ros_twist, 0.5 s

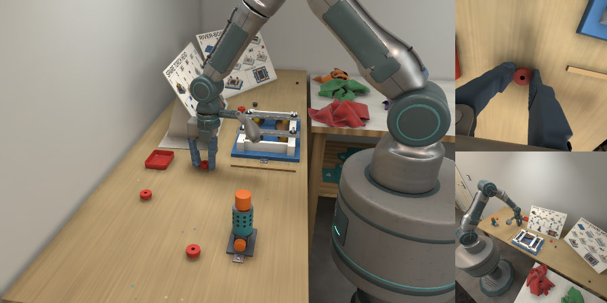R 539 -142 15, 0 0 -100, -99 13 0, 30. Base. Camera 355 831 598, 12 -87 -48, -99 -13 0

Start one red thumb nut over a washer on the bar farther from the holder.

twist: {linear: {x: -0.089, y: -0.100, z: 0.093}, angular: {x: -0.01, y: 0.01, z: 0.11}}
gripper: {position: 0.000}
cmd_vel: {linear: {x: 0.000, y: 0.000}, angular: {z: 0.000}}
